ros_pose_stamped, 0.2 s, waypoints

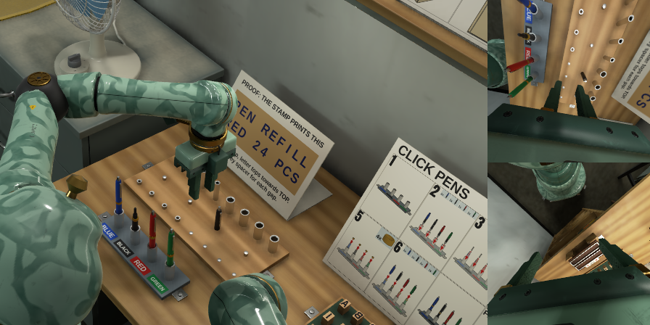R 349 6 244, 0 0 -100, 0 100 0, 110. L 395 497 155, -1 0 -100, 87 50 -1, 28. Base. Camera 166 -478 1159, 22 70 -68, 97 -21 10
right_pose: {position: {x: 0.3485, y: 0.0065, z: 0.2437}, orientation: {x: 0.000, y: 1.000, z: 0.000, w: 0.001}}
right_gripper: {position: 0.1100}
left_pose: {position: {x: 0.3949, y: 0.4972, z: 0.1546}, orientation: {x: -0.501, y: -0.865, z: 0.004, w: 0.005}}
left_gripper: {position: 0.0278}
base: {forward: 0.0000, left: 0.0000, turn_left: 0.000}

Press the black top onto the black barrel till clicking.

right_pose: {position: {x: 0.3487, y: 0.0065, z: 0.2434}, orientation: {x: 0.000, y: 1.000, z: 0.000, w: 0.000}}
left_pose: {position: {x: 0.4297, y: 0.5133, z: 0.1300}, orientation: {x: -0.501, y: -0.865, z: 0.001, w: 0.005}}
